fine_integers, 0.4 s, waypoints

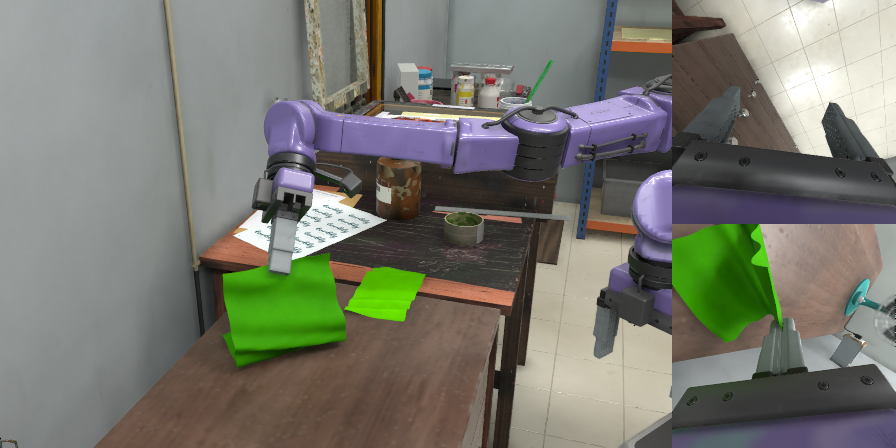R 726 -381 119, 49 51 -71, 14 75 64, 2. L 423 -29 33, 0 0 -100, 0 100 0, 94. Camera 1141 352 545, -52 -75 -40, -82 58 -1
72574,-38135,11858,4252,25296,8795,164,42338,-2950,3300,16,-31414,0,9400

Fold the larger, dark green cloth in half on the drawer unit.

72003,-38944,8858,4313,24825,10014,0,42319,-2947,3266,9,-31416,2,9400
